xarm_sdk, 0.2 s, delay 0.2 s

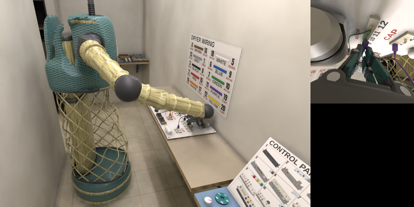R 714 -315 928, -19 74 -65, -97 -25 0, 11. Base. Camera 442 -1426 1589, 3 89 -45, 100 -2 3
arm.set_servo_cartesian([714.0, -314.8, 928.4, -179.7, 49.7, -75.5])
arm.set_gripper_position(86)
base.move(0.0, 0.0, 0.0)

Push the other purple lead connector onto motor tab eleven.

arm.set_servo_cartesian([710.7, -314.9, 933.4, -179.7, 49.5, -75.6])
arm.set_gripper_position(70)
